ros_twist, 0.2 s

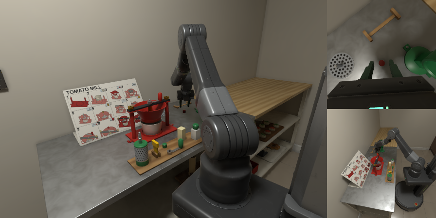R 583 -497 56, 30 -28 -91, -69 -73 0, 44. Base. Camera -106 421 475, 65 -67 -36, -73 -69 -4

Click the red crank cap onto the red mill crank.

twist: {linear: {x: 0.001, y: 0.006, z: -0.047}, angular: {x: -0.04, y: 0.01, z: 0.00}}
gripper: {position: 0.044}
cmd_vel: {linear: {x: 0.000, y: 0.000}, angular: {z: 0.00}}
